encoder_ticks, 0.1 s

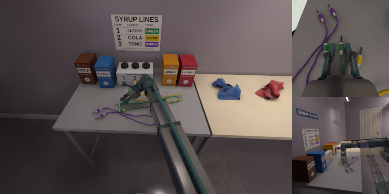R joints -16 90 127 88 47 -86 93, 665 355 862, -14 72 -68, 98 19 0, 30. Torso joints 530. Base. Head 2 44. Camera 37 173 1523, 72 3 -70, 4 -100 0
1862,3067,127,88,2588,1070,3108,30,530,0,0,2048,2072,2552

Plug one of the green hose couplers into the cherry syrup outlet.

1857,3050,128,89,2589,1081,3094,30,530,0,0,2048,2072,2552
